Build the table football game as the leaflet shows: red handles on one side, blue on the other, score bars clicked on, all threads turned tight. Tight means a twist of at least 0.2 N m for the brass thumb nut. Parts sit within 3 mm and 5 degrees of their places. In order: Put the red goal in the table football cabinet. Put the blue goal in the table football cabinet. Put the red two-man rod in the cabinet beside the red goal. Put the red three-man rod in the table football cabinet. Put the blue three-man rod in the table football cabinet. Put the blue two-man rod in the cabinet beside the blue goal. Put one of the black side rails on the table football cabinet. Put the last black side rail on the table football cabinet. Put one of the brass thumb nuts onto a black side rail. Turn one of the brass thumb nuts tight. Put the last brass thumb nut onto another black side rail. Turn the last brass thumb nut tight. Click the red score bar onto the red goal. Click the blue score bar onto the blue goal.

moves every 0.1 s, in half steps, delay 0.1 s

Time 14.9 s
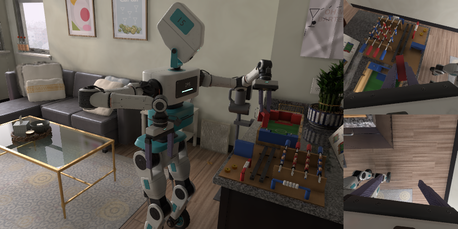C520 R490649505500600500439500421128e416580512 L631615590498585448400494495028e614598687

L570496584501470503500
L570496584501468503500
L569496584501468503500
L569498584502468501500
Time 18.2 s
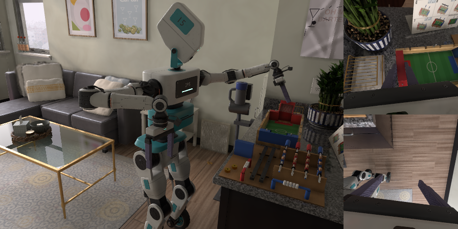C520 R490649505500600500439500421128e416580512 L698626672538586466456485412028e603593711

L501504498506500496500
L497506497507500494500
L497510497508500492500
L497514497508500492500
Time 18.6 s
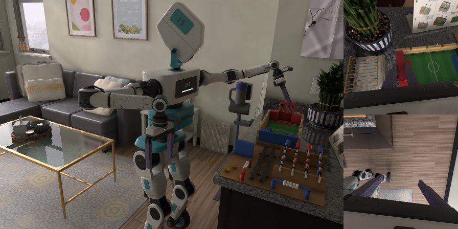C520 R490649505500600500439500421128e416580512 L697626672540586470456489411028e602593712

L497516497507500494500
L497522497505500493500
L496528498505500493500
L496532498502500494500
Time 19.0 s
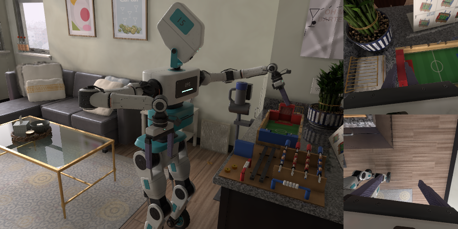C520 R490649505500600500439500421128e416580512 L696630671545586474455496411028e599593716

L498536499502500496500
L498532499
L500528500
L500522500
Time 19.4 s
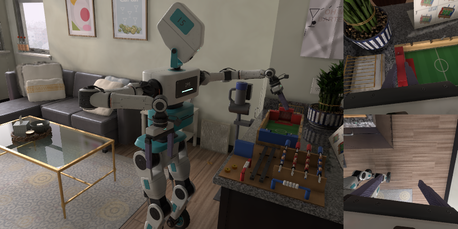C520 R490649505500600500439500421128e416580512 L696638671548584475455499411028e596593719

L500516500
L500508500
L499504502
hold
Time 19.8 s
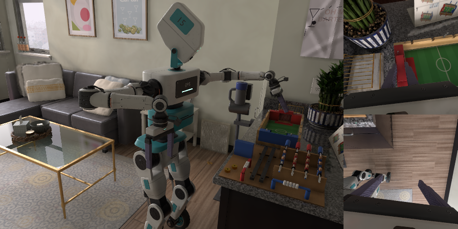C520 R490649505500600500439500421128e416580512 L696641671547584475455499411028e596593719

hold
L500502500500500500516
hold
hold
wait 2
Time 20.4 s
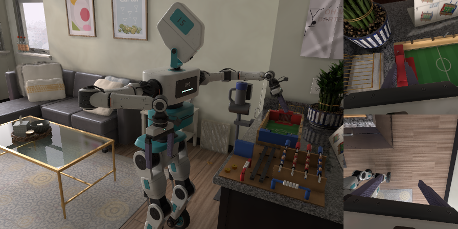C520 R490649505500600500439500421128e416580512 L696642671547585475455499411038e596593719

hold
L500484500
L497458501
L481446490500500500511
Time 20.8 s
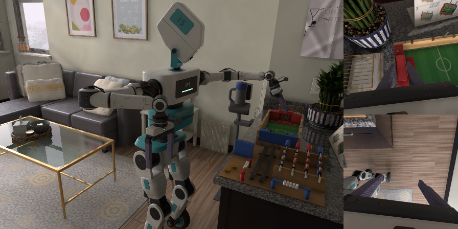C520 R490649505500600500439500421128e416580512 L696640671547584475455499411044e596593719

L457452464499500497500
L438466441498500495500
L431484427496500494500
L432496421496502494500
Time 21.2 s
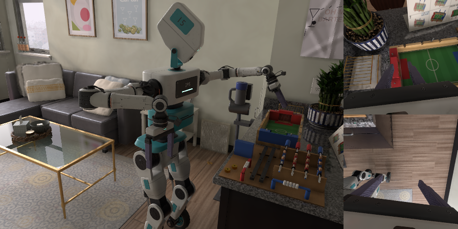C520 R490649505500600500439500421128e416580512 L687630663550583474455499411055e593589722

L432500419496502494500
L431500418496502494500
L431498418496502494500
L432498419496502494500
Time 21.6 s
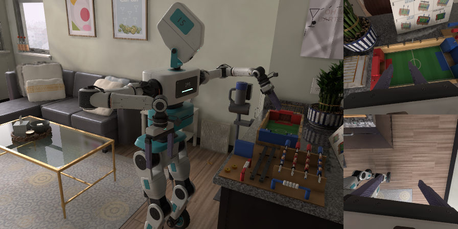C520 R490649505500600500439500421128e416580512 L670629643554579472454500411055e592588724

L433498417496502494500
L431500416495502496500
L432500419495500496500
L432500419496500494500e542542442
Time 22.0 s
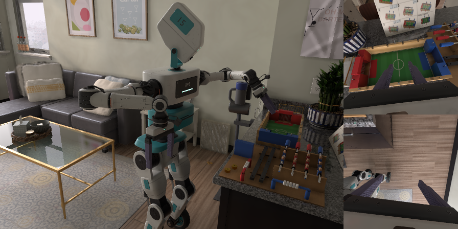C520 R490649505500600500439500421128e416580512 L656629627557576469453499411055e597593718

L432502419497502492500
L432502419498502495500
L431504418498500495500
L431504418496500494500
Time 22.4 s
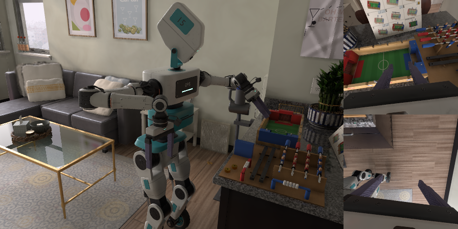C520 R490649505500600500439500421128e416580512 L641629609561572467453500412055e606604703

L431502418496502494500e527532390
L430504420496502494500e525504391
L430504420496502494500e522478392
L432504419496502494500e515466389
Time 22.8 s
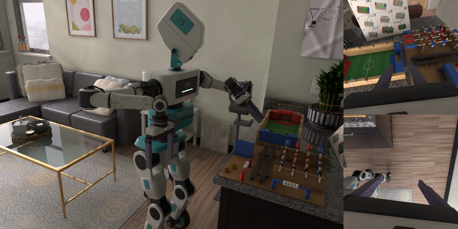C520 R490649505500600500439500421128e416580512 L624630589565567465453499412055e615608672

L432506419496502494500e506458385
L432506421498500495500e496452381
L430506420498502495500e485450383
L430508420496502494500e477444390
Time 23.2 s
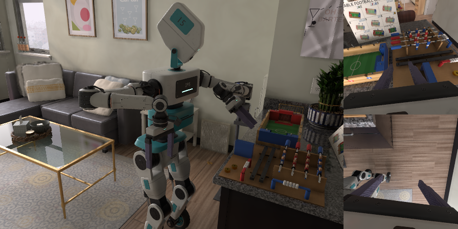C520 R490649505500600500439500421128e416580512 L608631571568563463452500412055e614598645

L435510424496502494500e463440393
L446516438497502497500e466448418
L463524458498502499500e473470447
L481526479e485484474
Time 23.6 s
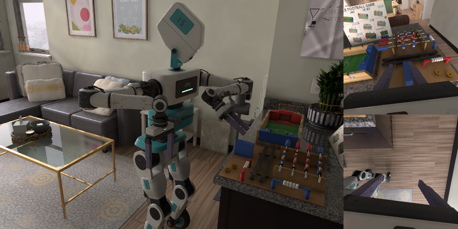C520 R490649505500600500439500421128e416580512 L596634556571559461452500412055e608589628

L492520492e495488491
L498510499e500492500
L500504500e498498499
L500502500500500500500e500500500
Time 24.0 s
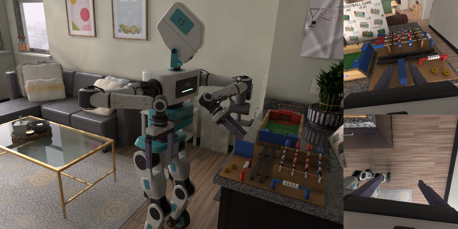C520 R490649505500600500439500421128e416580512 L594638554571559461451500413055e606586624

hold
hold
L509514493e500490500
L518530488e500484500
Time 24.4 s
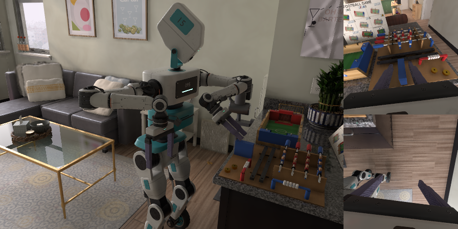C520 R490649505500600500439500421128e416580512 L594638554571559461452500413055e605586624

L517532490500502500500e503486503
L511524494e503492503
L508512497e498496499
hold
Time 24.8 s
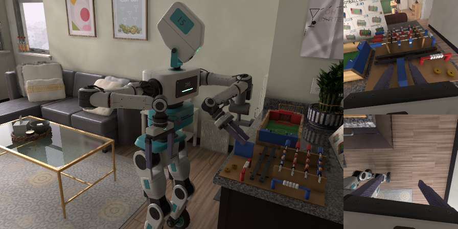C520 R490649505500600500439500421128e416580512 L598644552571559460451500413055e605583624

L500500500
L499498502499500502460
L499500502499500502460
L500500500500500500460
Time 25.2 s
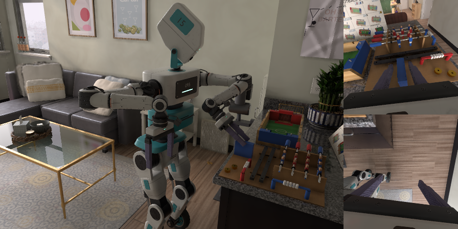C520 R490649505500600500439500421128e416580512 L598644552570559460451499413053e606583625

L500500500500500500460
L500500500500500500490
L500500500500500500490
L498496499500500500490
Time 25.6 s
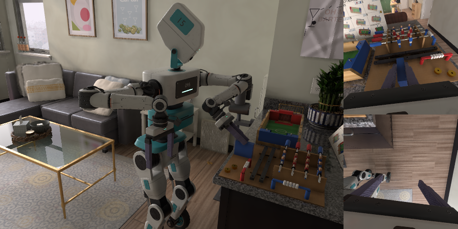C520 R490649505500600500439500421128e416580512 L598645552570559460451499413028e606583625

L498474499e494462498
L500446500e493440501
L500422500500500500500e497442512
L504408502e498446519
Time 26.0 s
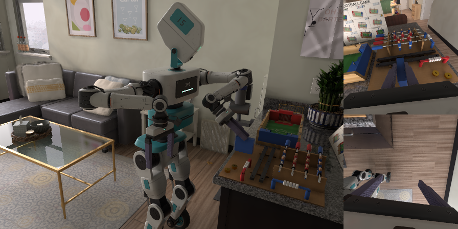C520 R490649505500600500439500421128e416580512 L597634551570559460451499413028e605573626

L519408510
L541420522503498499500
L566448535505498498500
L583470544508498497500
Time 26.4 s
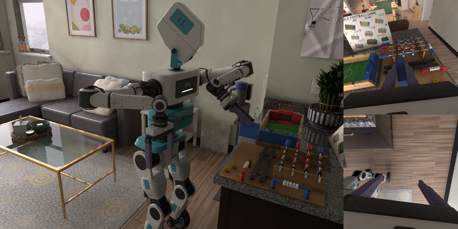C520 R490649505500600500439500421128e416580512 L604618555571559461451501413028e607565633

L590482549507498499500
L590484549507498499500
L590488549508496497500e515498576
L590490549508496497500e513508575
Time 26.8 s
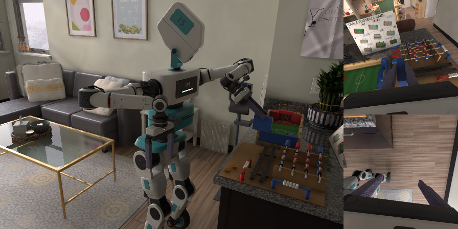C520 R490649505500600500439500421128e416580512 L624613566572561466453506412028e613564651

L590494549507498499500
L592498550505498498500
L585508545505498498500
L572520540505498498500
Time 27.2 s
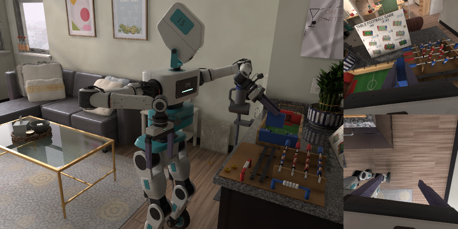C520 R490649505500600500439500421128e416580512 L644613577573561470454511412028e615567668

L542532524
L514534508
L500526500
L498516499502500501500
